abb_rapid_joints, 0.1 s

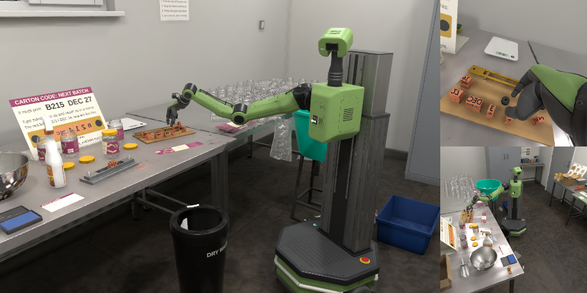R joints 57 42 59 -88 59, 609 -611 76, 28 2 -96, 10 -99 1, 14, tips 15 27 124, 15 67 125, 6 44 74, -10 40 66. Torso joints 464. Base. Camera 1213 1228 614, -42 -85 -33, -90 44 -1
MoveAbsJ [57.2,41.9,58.8,-87.6,59.3], vmax, fine, tool0;
g_MoveTo 13.6;
Set_thumb [15.5,26.9,124.4];
Set_index [15.4,67.2,125.4];
Set_middle [6.5,43.7,74.1];
Set_ring [-9.9,40.4,65.7];
Set_torso [464.2];
Set_base [0.0,0.0,0.0];

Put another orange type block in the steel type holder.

MoveAbsJ [57.8,41.6,58.3,-86.9,59.4], vmax, fine, tool0;
g_MoveTo 14.0;
Set_thumb [15.6,26.7,124.4];
Set_index [15.4,67.5,125.3];
Set_middle [6.3,43.5,73.9];
Set_ring [-9.9,40.5,65.4];
Set_base [0.1,0.0,0.0];
